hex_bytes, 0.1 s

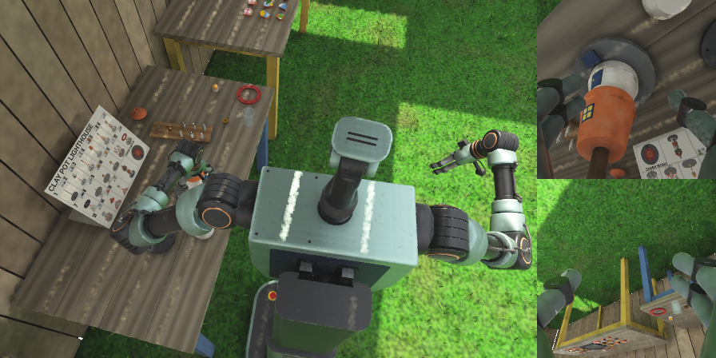R 621 1091 701, -24 92 32, -81 -1 -59, 84, tips 0 -51 145, 12 50 147, -12 49 146. L -266 1216 693, -7 99 12, -79 2 -61, 77, tips 0 48 145, 12 -47 147, -12 -46 146. Base. Camera 1444, 0 87 50, 100 0 0

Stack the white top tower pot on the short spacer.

80080080080080080055D8008008008008008008008008008BF87A8988238448E161A800800800800800800800800800800800800
